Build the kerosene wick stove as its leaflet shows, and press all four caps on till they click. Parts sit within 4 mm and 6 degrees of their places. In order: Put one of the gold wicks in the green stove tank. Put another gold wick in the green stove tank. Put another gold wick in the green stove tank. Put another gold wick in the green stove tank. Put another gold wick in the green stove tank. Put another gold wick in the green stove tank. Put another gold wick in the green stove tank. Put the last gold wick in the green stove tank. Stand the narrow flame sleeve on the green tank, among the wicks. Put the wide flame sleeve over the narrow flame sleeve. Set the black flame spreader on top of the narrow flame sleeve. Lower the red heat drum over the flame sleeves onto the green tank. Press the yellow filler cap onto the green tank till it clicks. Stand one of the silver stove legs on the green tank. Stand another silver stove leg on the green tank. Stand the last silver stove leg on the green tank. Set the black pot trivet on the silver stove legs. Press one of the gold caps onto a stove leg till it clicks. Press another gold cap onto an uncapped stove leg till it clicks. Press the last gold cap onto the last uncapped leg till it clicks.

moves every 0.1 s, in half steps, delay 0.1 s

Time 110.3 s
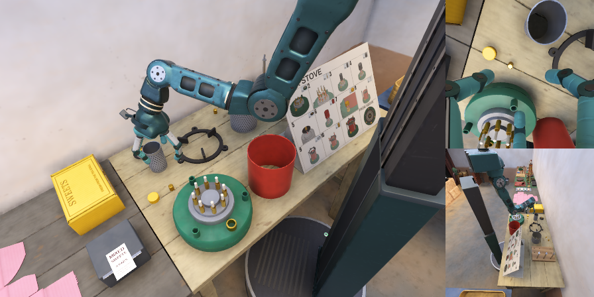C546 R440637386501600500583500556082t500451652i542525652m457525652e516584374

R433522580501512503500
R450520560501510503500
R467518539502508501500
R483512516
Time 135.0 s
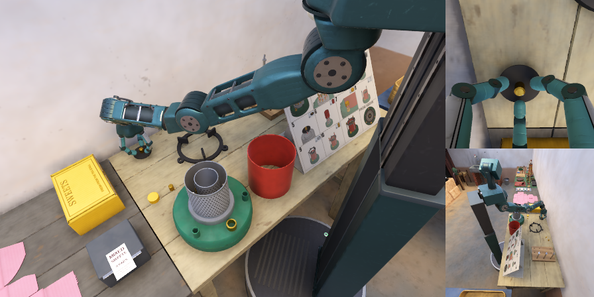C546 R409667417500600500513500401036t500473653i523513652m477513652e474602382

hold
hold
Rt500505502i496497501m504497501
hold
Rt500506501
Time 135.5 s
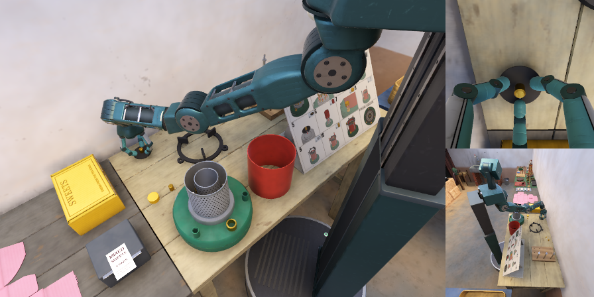C546 R409667418500600500513500401030t500477654i520512653m480512653e474602382

Rt500508500i496497501m504497501
Rt500508500i496497501m504497501
Rt500509499i495497500m505497500
Rt500511497i494496499m507496499
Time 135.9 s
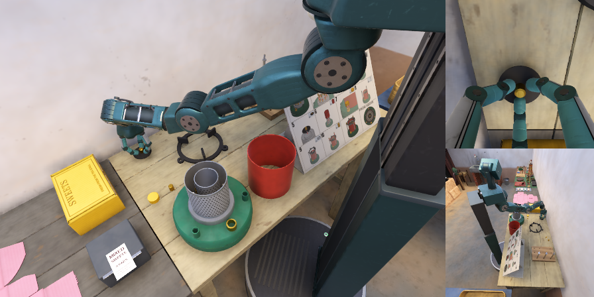C546 R409667418500600500513500401017t500486654i515509654m484509654e474602382

Rt500513495m507496498
Rt500510493i494497498m507496497
Rt500506495i491495496m509495496
Rt500501496m510494495
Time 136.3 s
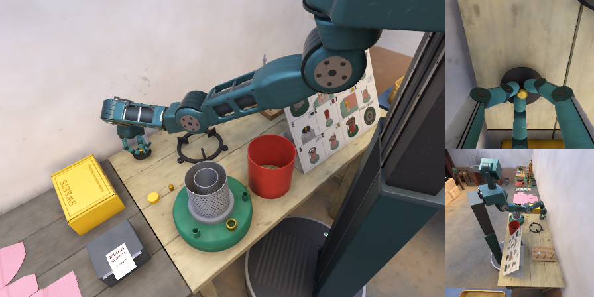C546 R409667418500600500513500401011t500490652i514508654m487508654e474602382

Ri490494495
R500498500t500499498
R499482497t500499500
R500462491500498500500
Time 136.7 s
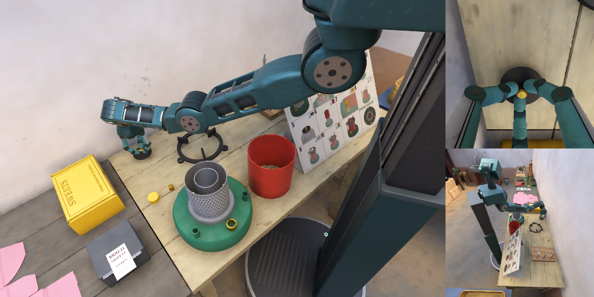C546 R409666417500600500513500401012t500488650i514508654m487507654e475603382

R502442465500494500500t500501502m503498498
R503428437500490500500t500505501m505497497
R501422413500484500500t500505501m507496496
R502422403500482500500t500504501m510494495
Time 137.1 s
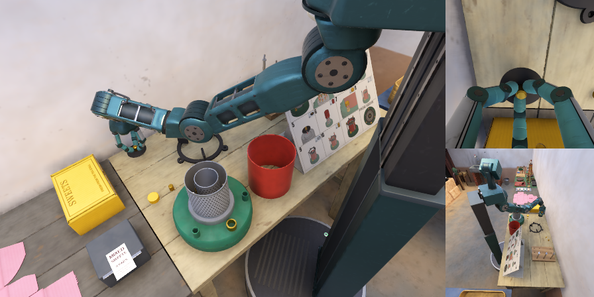C546 R409652405499600500520500402011t500489653i512507653m486508654e476608376

R501426400500482500500t500502500i491495495
R500428397500480500500t500501499
R502432394499478497500
R508438392499476497500
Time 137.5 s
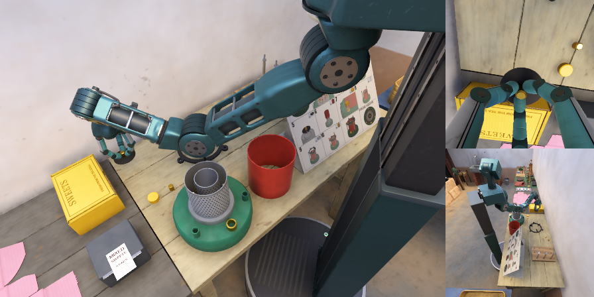C546 R410636383499600500534501406011t500489653i512507653m486508654e475608364

R512448392500474500500
R513456390500470500500
R514464393498470499500
R515472400498470499500
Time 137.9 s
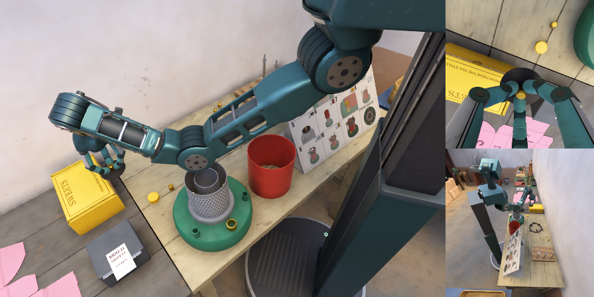C546 R412627359499600500553501415011t500489653i512507653m486508654e476607352

R512480423500476500500
R508488448500484500500
R504494475
R499498493498498499500
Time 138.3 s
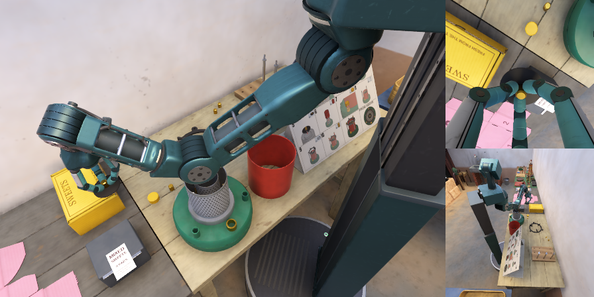C546 R414624347499600501564501423011t500489653i512507653m486508654e477607345

hold
hold
hold
B494500494
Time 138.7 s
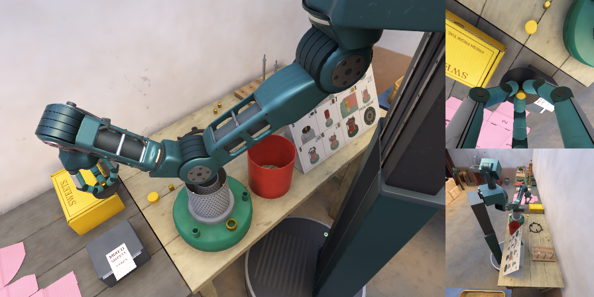C546 R414624347500600500564500423011t500489653i512507653m486508654e476606345

B485500483
B474501470
R509494500 B463501459
R508494501 B454502451
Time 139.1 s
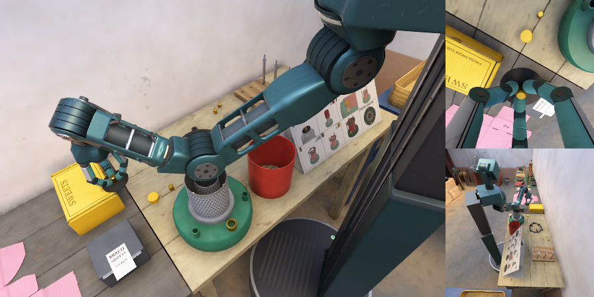C546 R420624354500600500559500419011t500489653i512507653m486508654e481606347

B446503442
B440504435
R502498501 B436504431
B434504429
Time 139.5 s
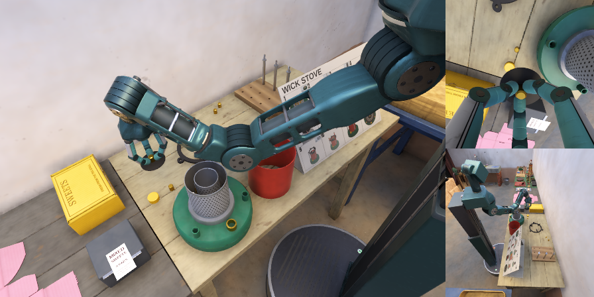C546 R445624369500600500543500410011t500489653i512507653m486508654e502606352

B434504428
B435505429
B438504432
B442504438
